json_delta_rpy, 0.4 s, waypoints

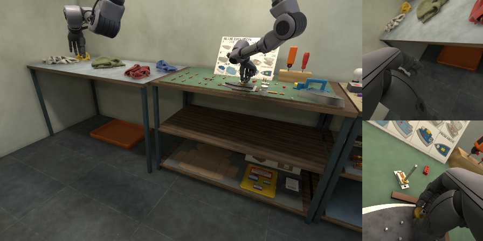R 202 -427 833, 0 0 -100, 24 -97 0, 18, tips 15 30 125, 22 63 126, 5 62 125, -11 40 66, -27 38 59. L 592 425 985, 0 0 -100, -100 0 0, 96, tips 15 12 123, 26 -105 124, 5 -106 125, -16 -106 122, -40 -102 103. Base. Camera -694 491 1141, 80 -43 -43, -47 -88 1

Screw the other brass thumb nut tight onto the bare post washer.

{"right": {"position": {"x": 0.6, "y": -0.5, "z": -0.6}, "rotation": {"roll": 0.0, "pitch": 0.0, "yaw": -10.0}, "grip": 0.00, "thumb": {"thumb_x": 6.0, "thumb_y": 41.0, "thumb_z": -21.0}, "index": {"index_x": -2.0, "index_y": -20.0, "index_z": -9.0}, "middle": {"middle_x": 0.0, "middle_y": -18.0, "middle_z": -10.0}, "ring": {"ring_x": -0.1, "ring_y": 0.1, "ring_z": -5.2}, "little": {"little_x": -0.1, "little_y": 0.0, "little_z": -4.3}}, "left": {"position": {"x": 0.1, "y": 0.1, "z": 0.2}}}
